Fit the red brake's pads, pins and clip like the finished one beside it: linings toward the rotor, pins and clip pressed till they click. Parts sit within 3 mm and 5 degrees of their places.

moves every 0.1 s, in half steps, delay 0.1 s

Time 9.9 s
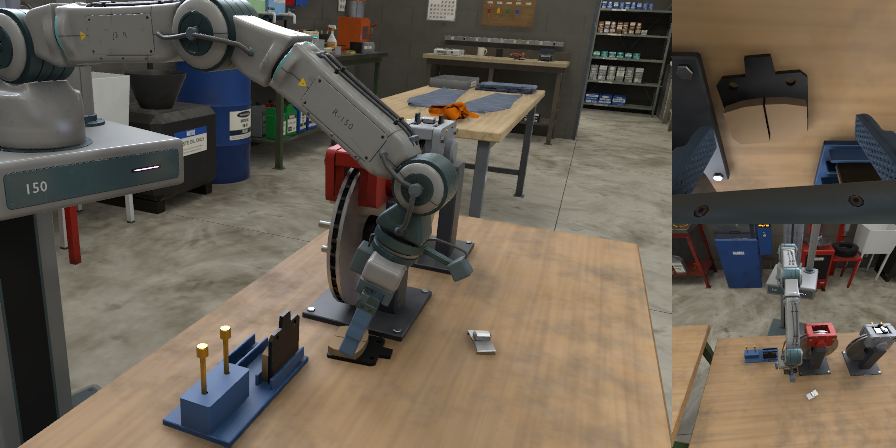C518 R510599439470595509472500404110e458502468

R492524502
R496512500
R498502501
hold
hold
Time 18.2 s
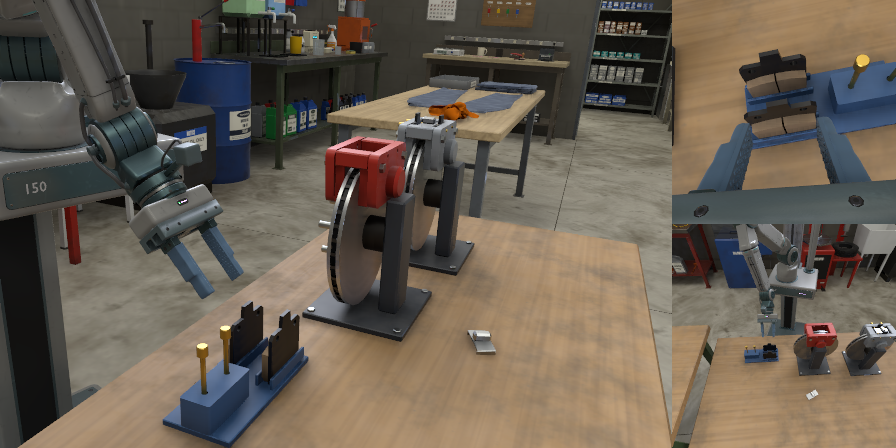C518 R466578431556579474452506413050e401453439

R527478492535542538500
R521496493532570524500
R515512494528586517500
R511516491526590513500
R509514495524590514500
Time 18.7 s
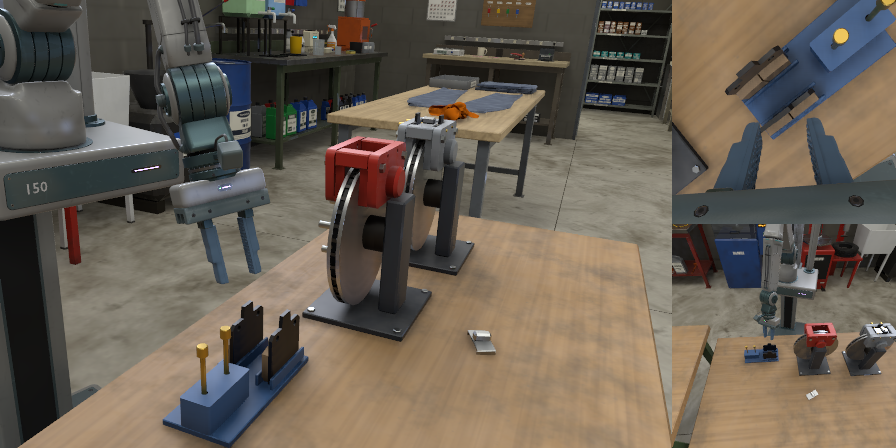C518 R471576429523596483413512453035e424442469

R508514498524588514500
R506514499524584514500
R503514498523576512500
R504512500517558509500
R503508501510538506500
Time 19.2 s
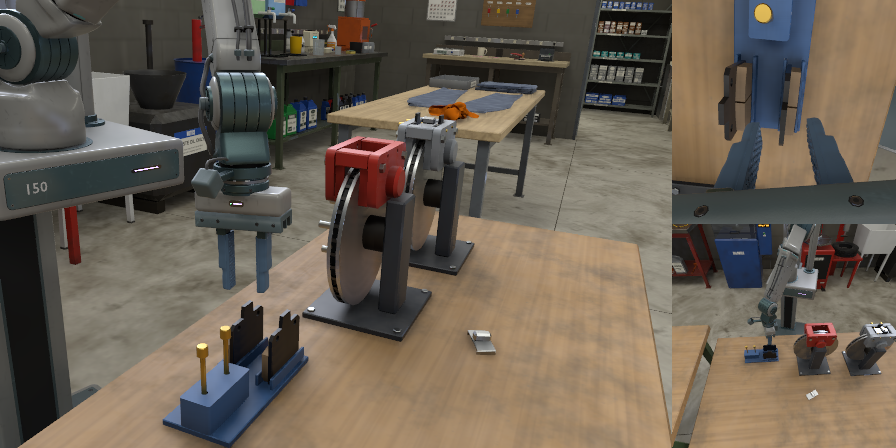C518 R473579428502600496404503527035e444454484

R501504502506520503500
hold
R499500498
hold
hold
R499512498
